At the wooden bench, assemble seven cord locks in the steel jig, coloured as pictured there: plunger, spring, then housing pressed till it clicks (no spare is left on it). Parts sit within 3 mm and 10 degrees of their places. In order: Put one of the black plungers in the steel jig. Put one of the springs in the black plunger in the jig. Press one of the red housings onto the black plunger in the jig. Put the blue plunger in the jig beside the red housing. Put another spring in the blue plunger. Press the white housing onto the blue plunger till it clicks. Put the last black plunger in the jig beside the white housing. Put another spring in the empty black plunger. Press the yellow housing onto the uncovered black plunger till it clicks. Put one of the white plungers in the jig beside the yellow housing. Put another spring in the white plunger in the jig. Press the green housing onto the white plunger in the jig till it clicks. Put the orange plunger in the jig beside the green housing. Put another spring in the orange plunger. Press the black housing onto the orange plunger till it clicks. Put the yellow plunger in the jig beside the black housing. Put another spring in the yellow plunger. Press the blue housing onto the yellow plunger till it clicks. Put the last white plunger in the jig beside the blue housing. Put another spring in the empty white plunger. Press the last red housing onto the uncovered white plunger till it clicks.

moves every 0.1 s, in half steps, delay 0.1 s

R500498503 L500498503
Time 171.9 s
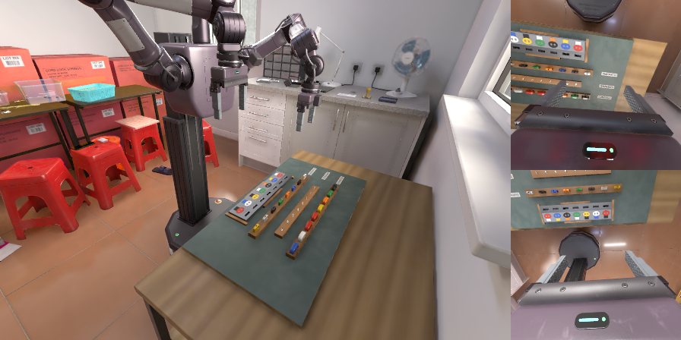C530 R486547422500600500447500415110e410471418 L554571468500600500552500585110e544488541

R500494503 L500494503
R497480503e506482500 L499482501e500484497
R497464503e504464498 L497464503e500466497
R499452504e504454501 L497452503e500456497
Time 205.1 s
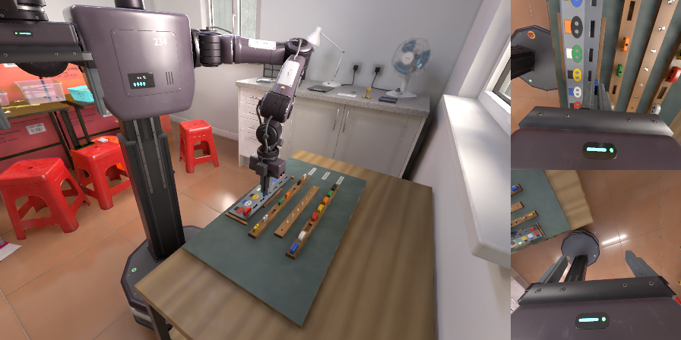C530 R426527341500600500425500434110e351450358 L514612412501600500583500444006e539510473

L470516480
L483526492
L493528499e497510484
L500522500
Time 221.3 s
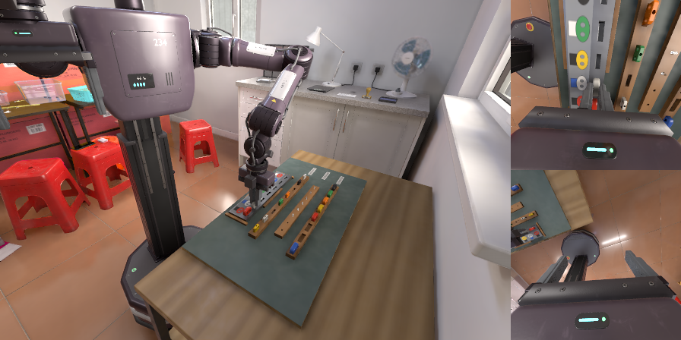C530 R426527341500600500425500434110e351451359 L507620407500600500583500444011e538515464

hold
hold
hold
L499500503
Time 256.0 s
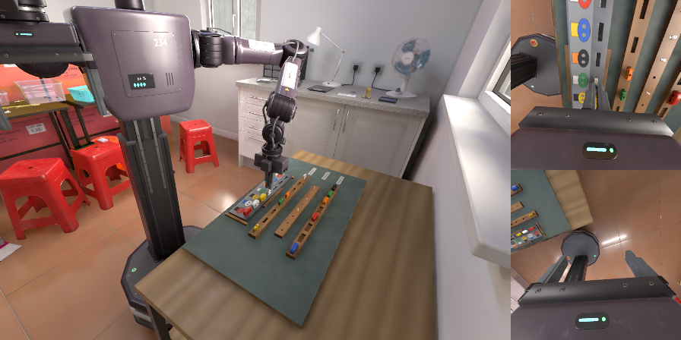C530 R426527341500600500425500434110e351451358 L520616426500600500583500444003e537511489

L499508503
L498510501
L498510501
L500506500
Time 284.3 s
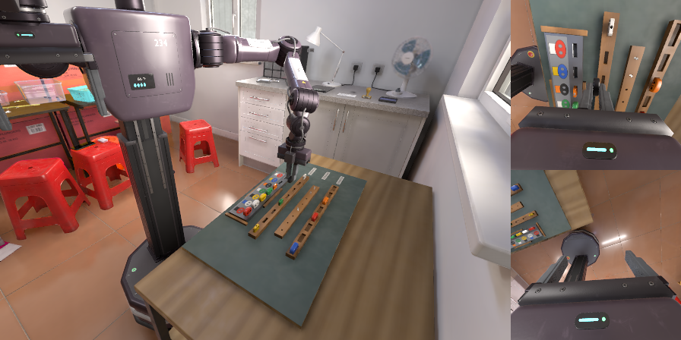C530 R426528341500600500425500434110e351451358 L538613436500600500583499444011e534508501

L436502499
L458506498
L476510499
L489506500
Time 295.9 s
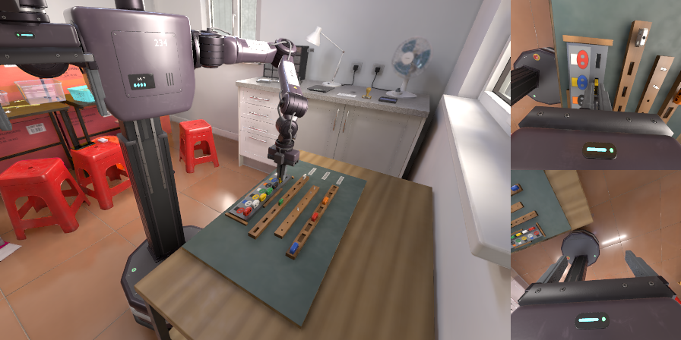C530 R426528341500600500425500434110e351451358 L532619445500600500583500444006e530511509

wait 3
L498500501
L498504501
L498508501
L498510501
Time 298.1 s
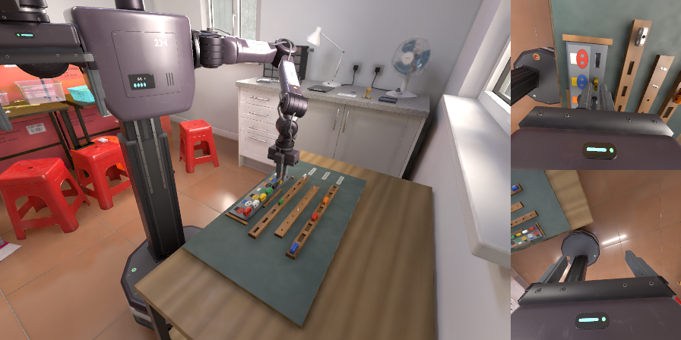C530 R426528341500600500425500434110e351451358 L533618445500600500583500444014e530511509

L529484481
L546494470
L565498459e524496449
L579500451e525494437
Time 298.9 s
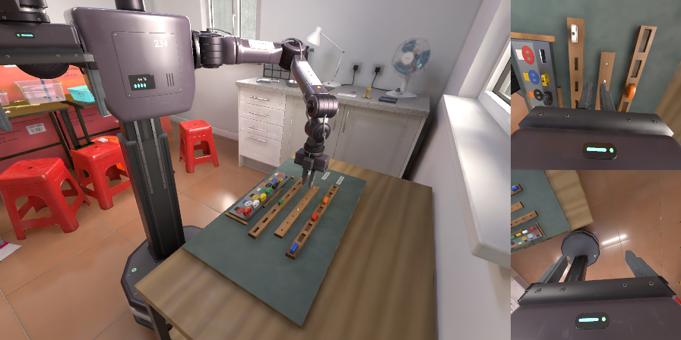C530 R426528341500600500425500434110e351451359 L557616430500600500583501444014e536510493

L512528493
L502530499
L498522501
hold
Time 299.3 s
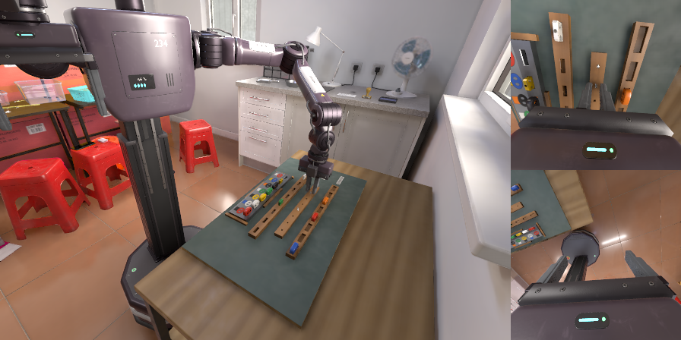C530 R426528341500600500425500434110e351451359 L559622429500600501583501444014e537512487

hold
hold
hold
L498498501499500498496
hold
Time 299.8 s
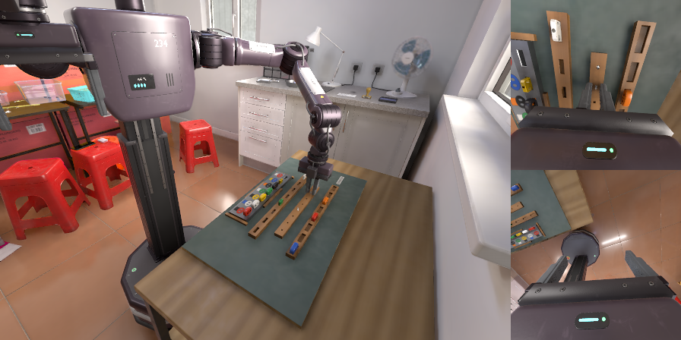C530 R426528341500600500425500434110e351451359 L559622429500600500583500444014e537513487

hold
L498498501500500500497
hold
L498498501500500500497
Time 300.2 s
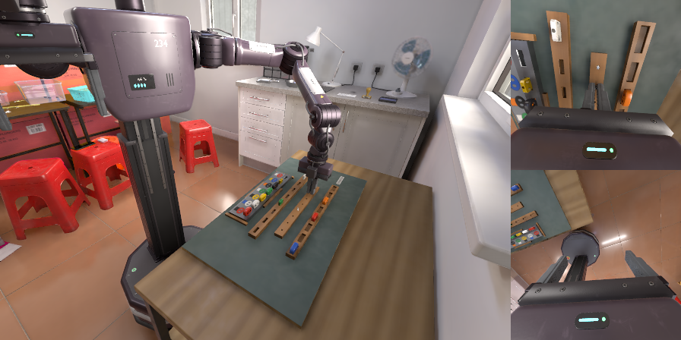C530 R426528341500600500425500434110e351451359 L559622429500600500583500444004e537513487

hold
hold
L498494501
L498480501
L494466502500500500506
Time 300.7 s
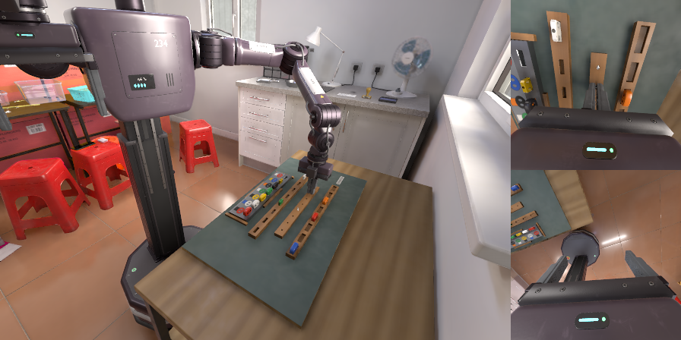C530 R426528341500600500425500434110e351451359 L559622429500600500583500444003e537512487

L488460507
L474464515
L456474525
L440486537
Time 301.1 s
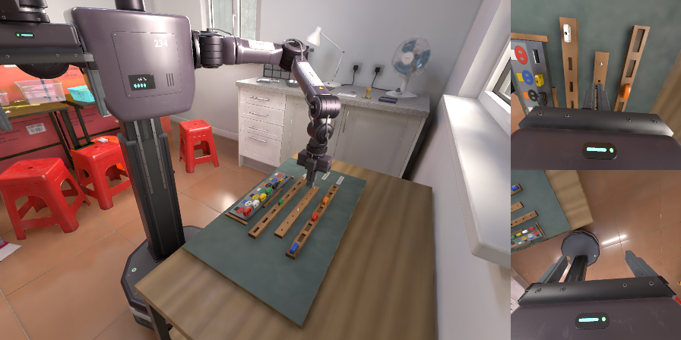C530 R426528341500600500425500434110e351451359 L557615430500600500583500444003e536510492

L425494548e484492550
L417498551
L426500545
L441502536
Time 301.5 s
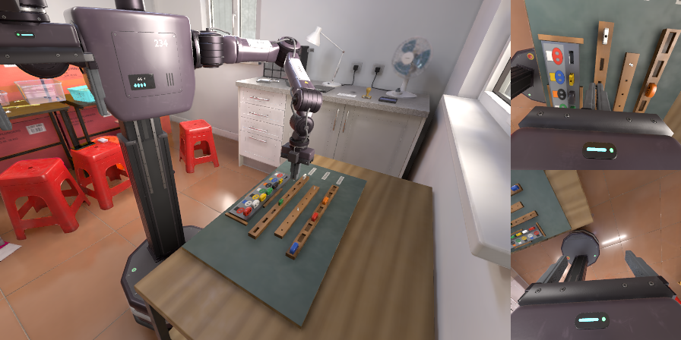C530 R426528341500600500425500434110e351451359 L542613439501600500583499444003e532509504

L462506523
L476510515
L488512507
L496510502
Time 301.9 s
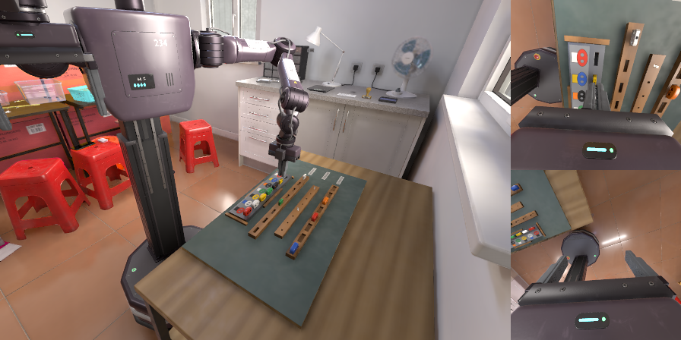C530 R426528341500600500425500434110e352451358 L533615445500600500583500444003e530510510

hold
hold
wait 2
L498500501
L498504501
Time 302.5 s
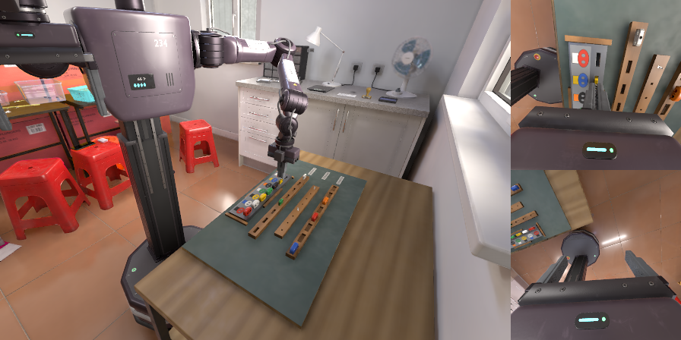C530 R426528341500600500425500434110e351451358 L532616445500600500583500444003e530510510

L498508501
L498508501
L498508501
L498506501
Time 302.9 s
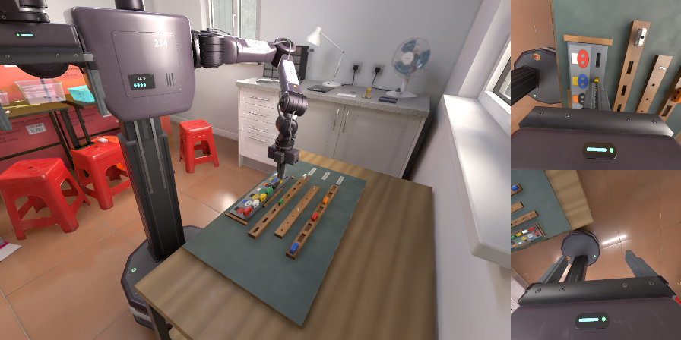C530 R426528341500600500425500434110e351451358 L532618445500600500583500444003e530510509

hold
L498500501
hold
L498498501500500500510
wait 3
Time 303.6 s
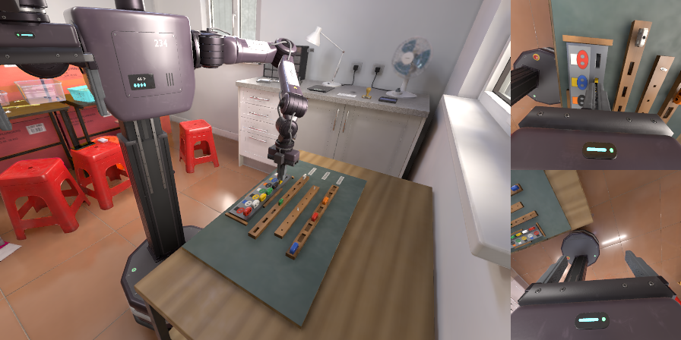C530 R426528341500600500425500434110e351451358 L533619445500600500583500444003e530510509

hold
hold
hold
L498492501
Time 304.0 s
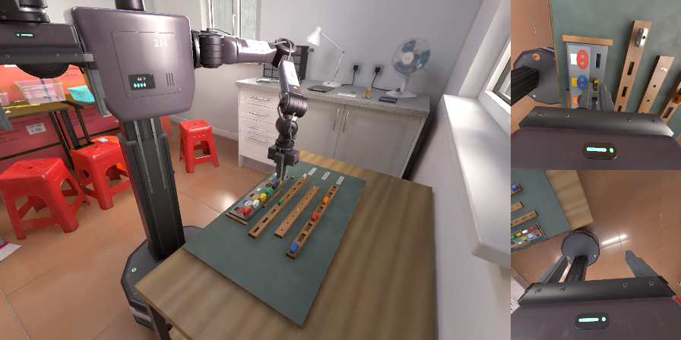C530 R426528341500600500425500434110e351451358 L533619445500600500583500444013e530510509

L498478501500500500508
L498476494
L497488484
L498498466
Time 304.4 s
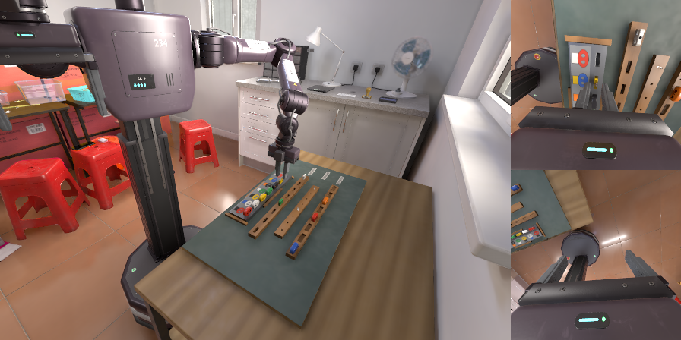C530 R426528341500600500425500434110e351451358 L533616445500600500583500444021e530510510

L499500448
L500498428
L500498413
L498498405e526500402
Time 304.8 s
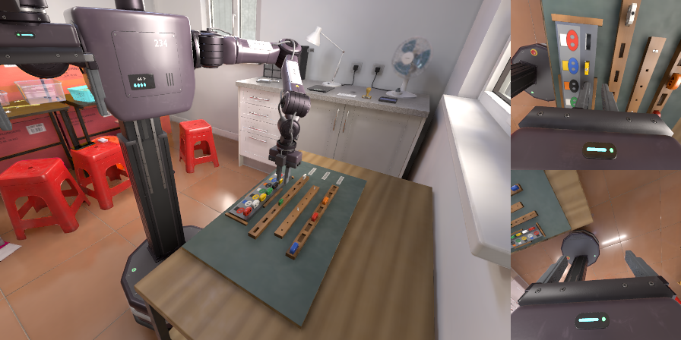C530 R426528341500600500425500434110e352451358 L533615434500600500583500444021e535511499

L498498403e518500401
L500496402e510504402
L498498403e503508405
L500498404e497504406
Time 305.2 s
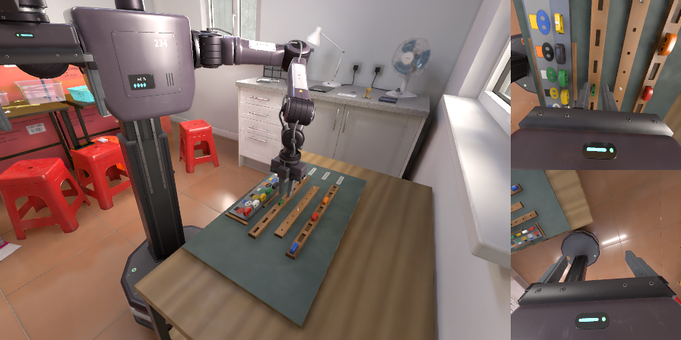C530 R426528341500600500425500434110e351451359 L533615413500600500583500444021e539511477

L500498404
L500496404
L498498405
L498500405
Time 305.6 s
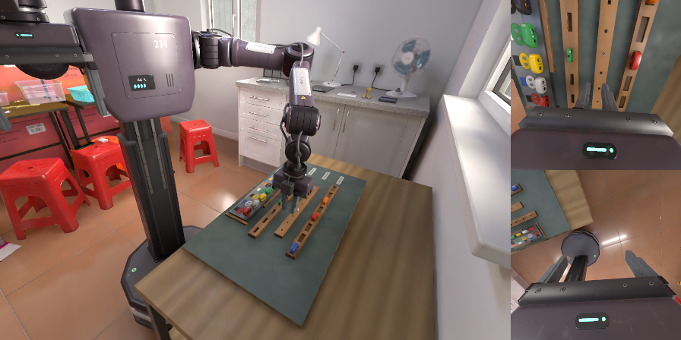C530 R426528341500600500425500434110e351451359 L533615391500600501583500444021e537512457

L500498404
L500496413
L500498428
L502506449
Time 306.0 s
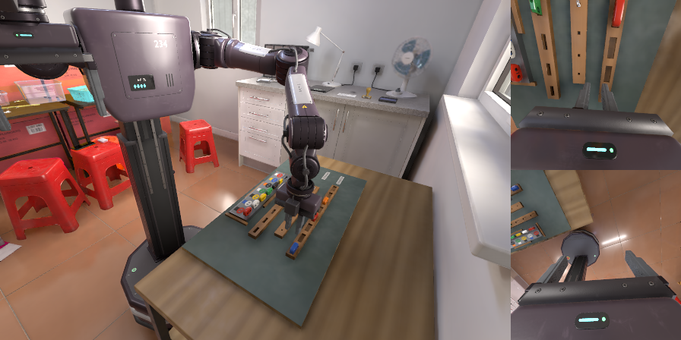C530 R426528340500600500425500434110e351451359 L533615370500600501583501444021e529515437

L502518469
L500526485
L500528496
L500522504
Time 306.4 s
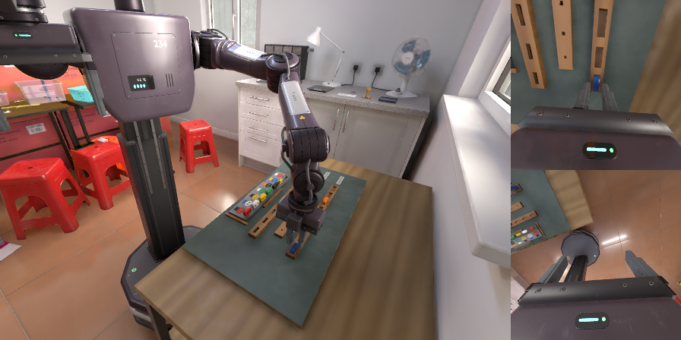C530 R426528340500600500425500434110e351451359 L534619362500600500583500444021e522518428

L500508504
hold
hold
hold
hold
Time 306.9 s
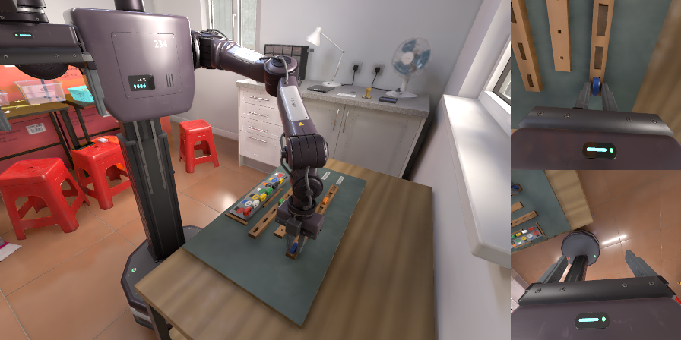C530 R426528341500600500425500434110e351451359 L534622362500600500583500444021e521520428

L501498506
hold
hold
hold
L499500503500500500479
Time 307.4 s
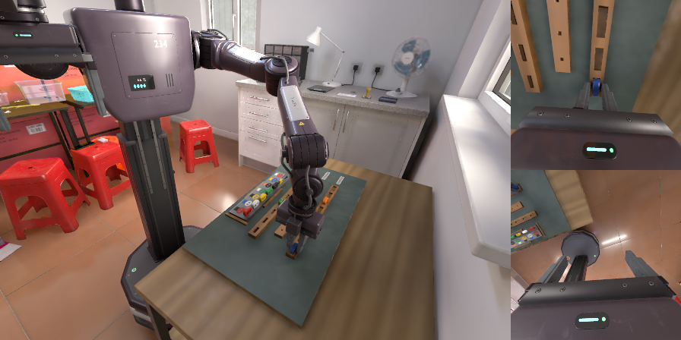C530 R426528341500600500425500434110e351451359 L534622362500600500583500444021e522520428

hold
hold
hold
hold
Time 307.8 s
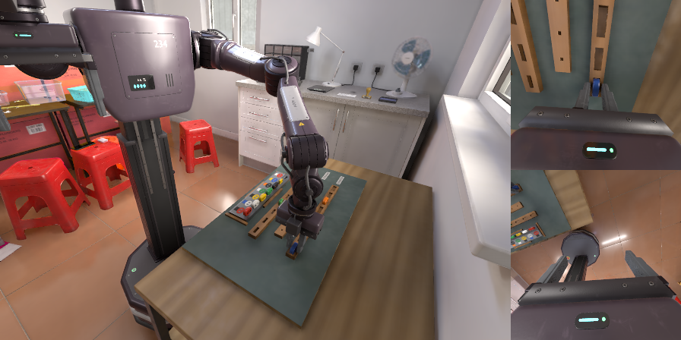C530 R426528340500600500425500434110e351451359 L534622362500600500583500444018e522520428

hold
L499494503
L499482503
L500468504e504480505
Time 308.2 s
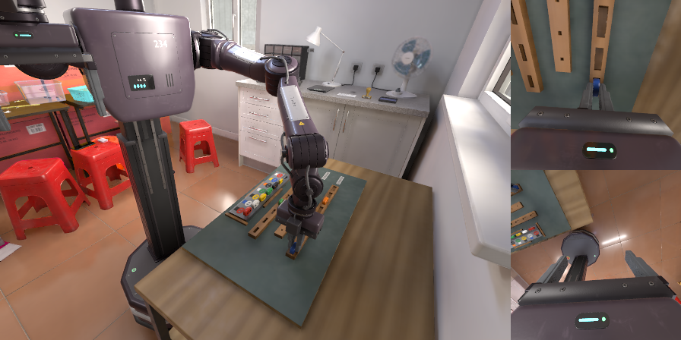C530 R426528340500600500425500434110e351451359 L534621362500600500583500444011e522520428

L499460513e513472514
L499460529
L499472548
L498484566
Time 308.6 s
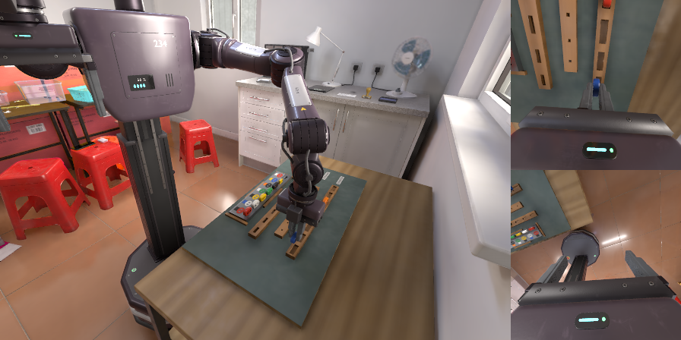C530 R426528340500600500425500434110e351451359 L534613366501600500583500444011e526515432

L499494583
L499498594
L497500599
L497500599
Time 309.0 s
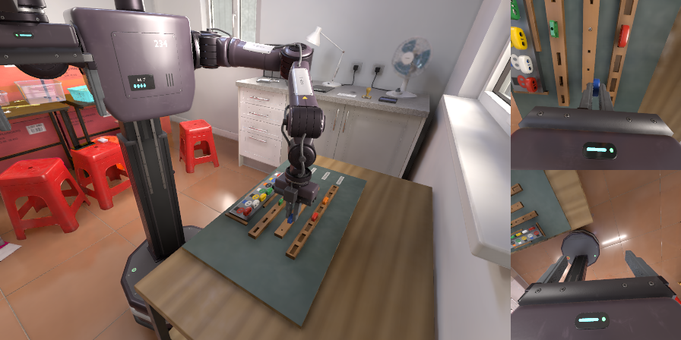C530 R426528341500600500425500434110e351451359 L534612384500600500583500444011e534512449

L497498599e517490586
L497498599e511490587
L499500598e505492589
L499500598e499496590
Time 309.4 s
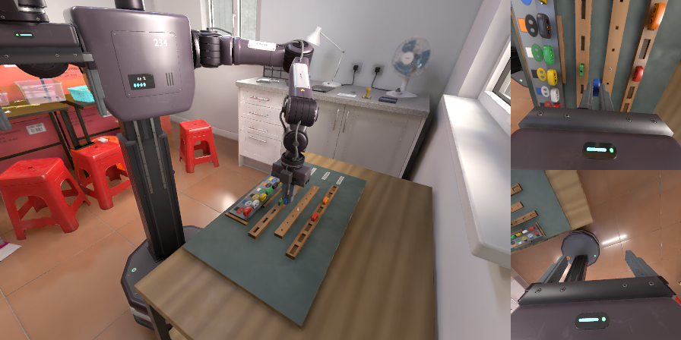C530 R426528341500600500425500434110e351451358 L533612406500600500583500444011e539511469

L497498599e493498595
L497500599e487492592
L497500599500500500500
L497498595
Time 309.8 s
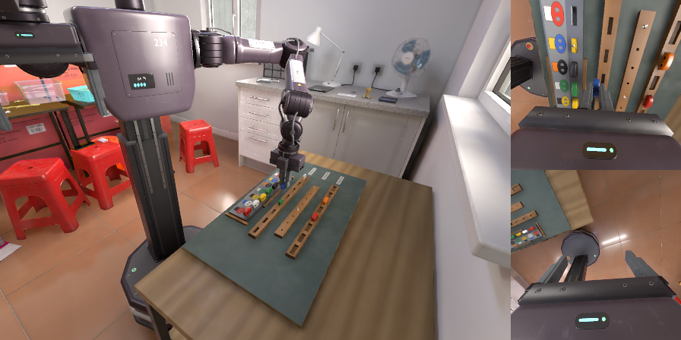C530 R426528341500600500425500434110e351451358 L533613427500600500583500444011e537509491

L498498581
L497502564
L497506545
L498510527
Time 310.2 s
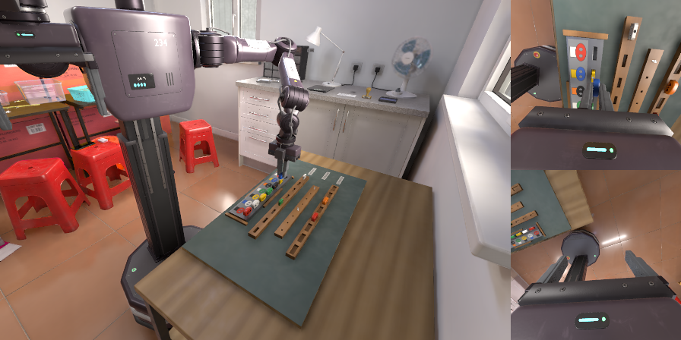C530 R426528341500600500425500434110e351451358 L533613444500600500583500444011e530509508

L498506512
hold
hold
hold
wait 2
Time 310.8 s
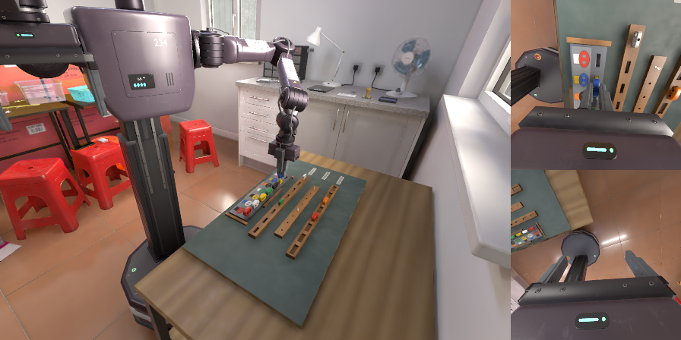C530 R426528341500600500425500434110e351451358 L533614446500600500583500444011e529510511

L497500499
L497500497
L497498499
hold
hold
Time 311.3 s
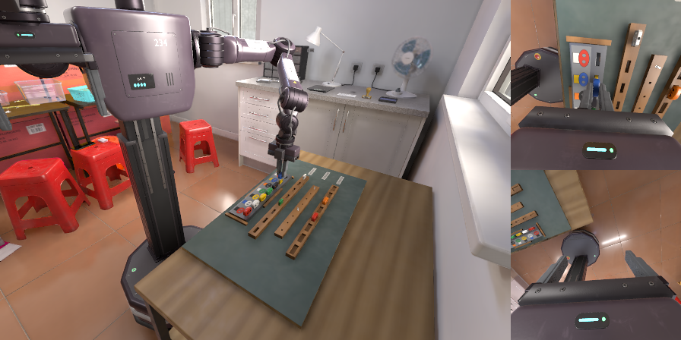C530 R426528341500600500425500434110e351451358 L533614446500600500583500444011e529510511

hold
L498500501
L498504501
L498508501
L498508501
L498508501
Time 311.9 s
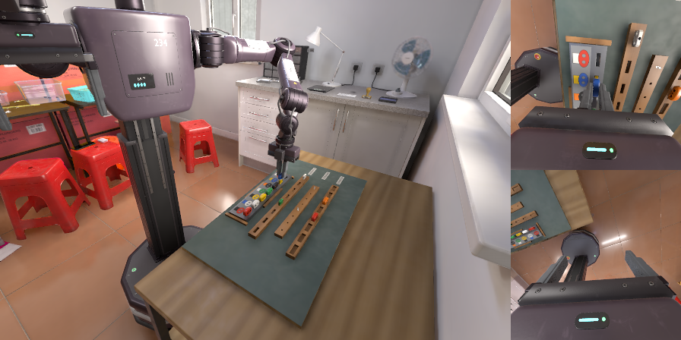C530 R426528341500600500425500434110e351451358 L533615446500600500583500444011e529510510

L498510501
L498510501
L498510501
L498510501
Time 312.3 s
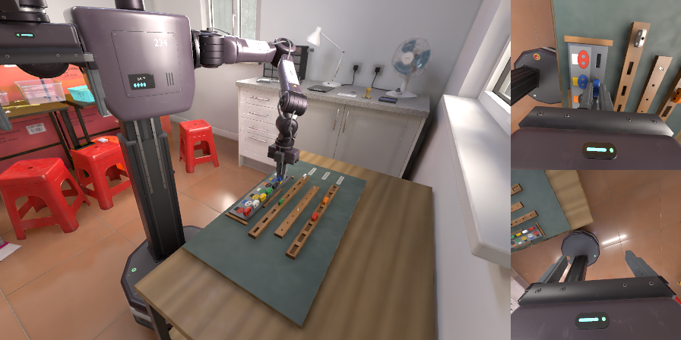C530 R426528341500600500425500434110e351451358 L532618446500600500583500444011e530510510

L498510501
L498508501
L498508501
L498514501
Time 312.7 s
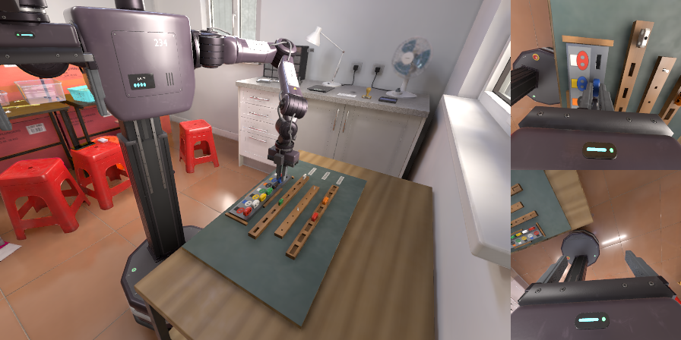C530 R426528341500600500425500434110e351451358 L533620446500600500583500444011e530511509

L498518501
L498522501
L498526501
L498530501
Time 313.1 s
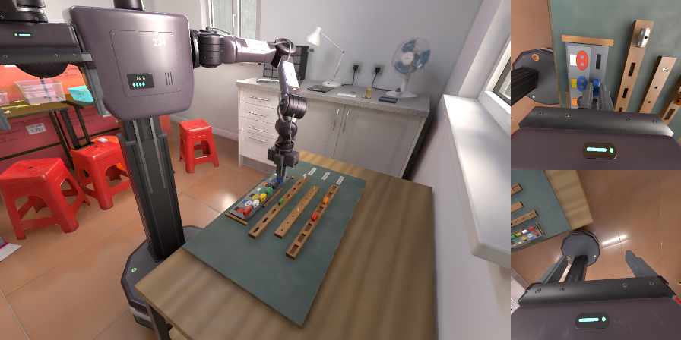C530 R425528341500600500425500434110e352451358 L533620446500600500583500444011e531511508

L503502501
L500502500
L498502501
hold
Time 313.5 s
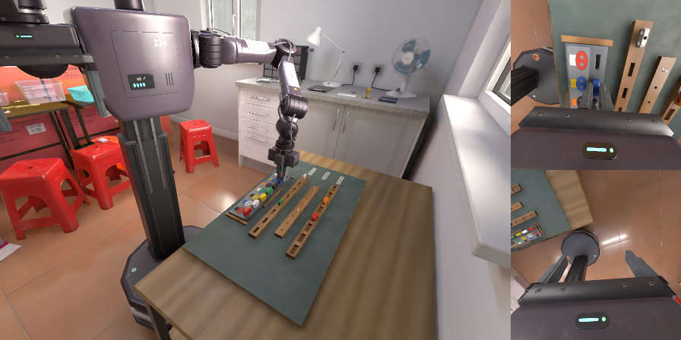C530 R426528340500600500425500434110e352451358 L533620446500600500583501444011e530511508

hold
hold
L498502501500500500512
hold
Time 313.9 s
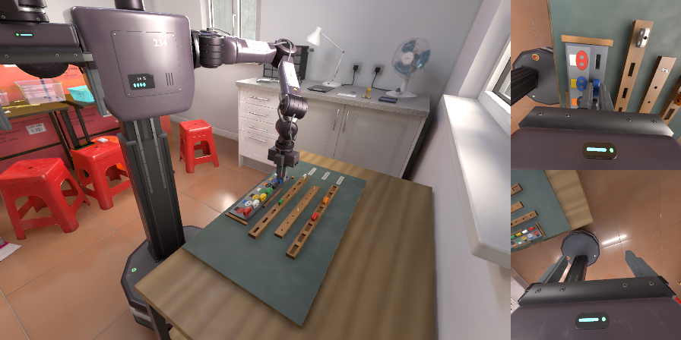C530 R426528341500600500425500434110e351451358 L533620446500600500583500444011e530511508

R498500501
hold
L497496499
L496482500
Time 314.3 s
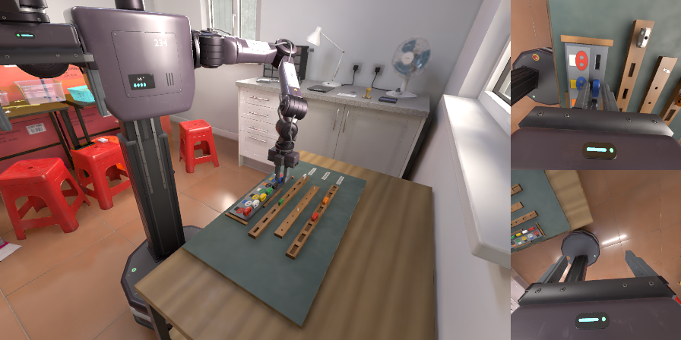C530 R426528341500600500425500434110e351451358 L533621446500600500583500444023e530511508

L498470501500500500492
L506474504
L517482508
L532492513
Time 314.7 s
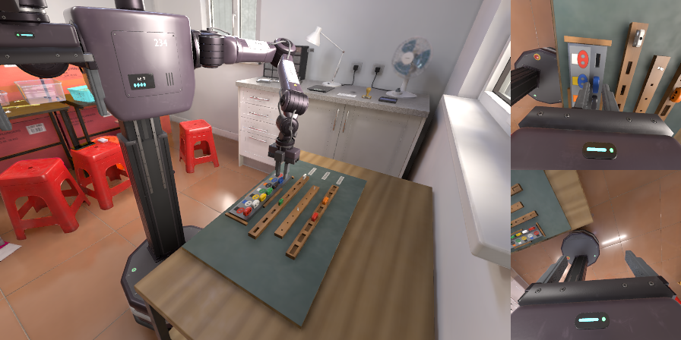C530 R426528341500600500425500434110e351451358 L533616446500600500583500444022e529510510

L547498519
L566498526
L576498530
L571498528
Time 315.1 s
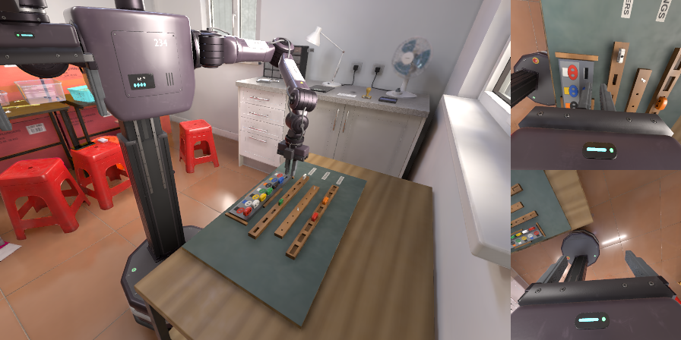C530 R426528341500600500425500434110e351451358 L544615450500600500583500444015e528510512

L558500523
L538510517
L521520508
L509524505
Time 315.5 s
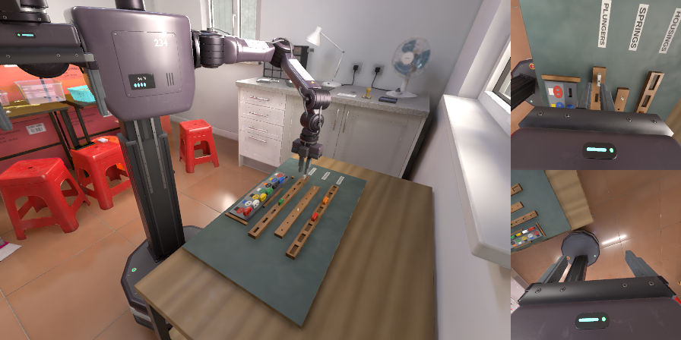C530 R426528341500600500425500434110e351451358 L557616455499600500583500444015e528510512

L503524501
L498516501
hold
hold
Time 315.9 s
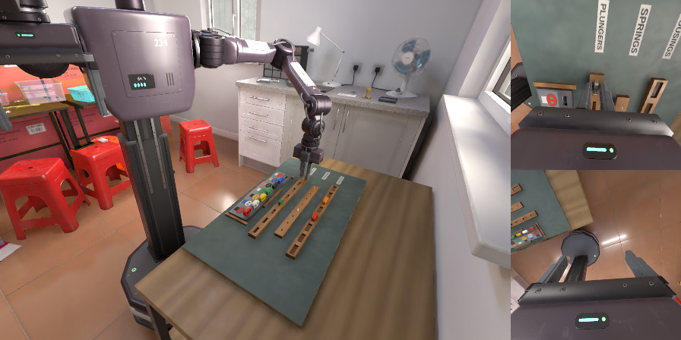C530 R426528341500600500425500434110e351451358 L558621455500600500583500444015e529511510

hold
hold
L497498499499500498496
hold
hold
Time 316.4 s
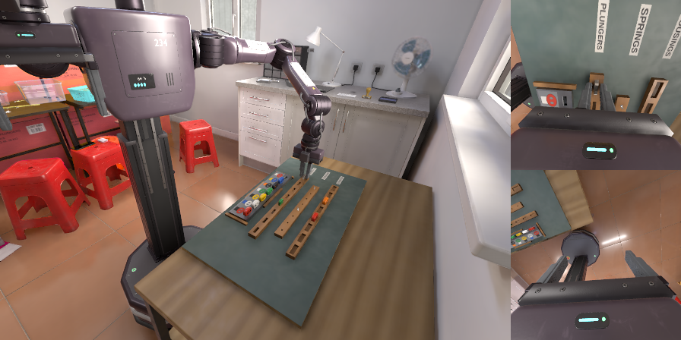C530 R426528341500600500425500434110e351451358 L558621455500600500583500444015e529511510

hold
hold
L498498501500500500497
hold
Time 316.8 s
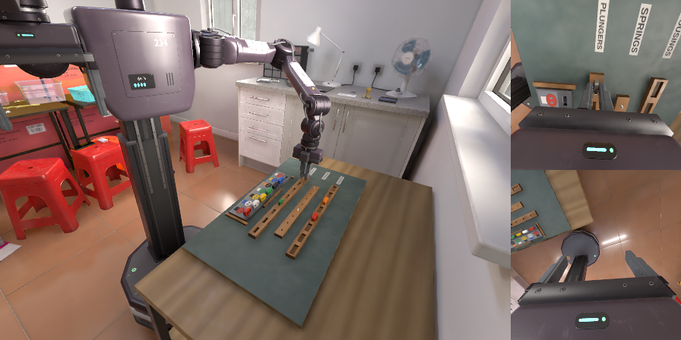C530 R426528341500600500425500434110e351451358 L558621455500600500583500444011e529511510

L498498501500500500497
hold
hold
L498496501500500500506
L497484499
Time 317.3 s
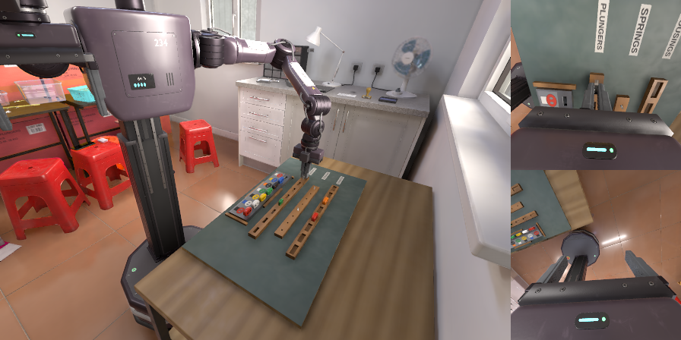C530 R426528341500600500425500434110e351451358 L558621455500600500583500444006e529511510

L496470500
L487462501
L477460501
L459470500
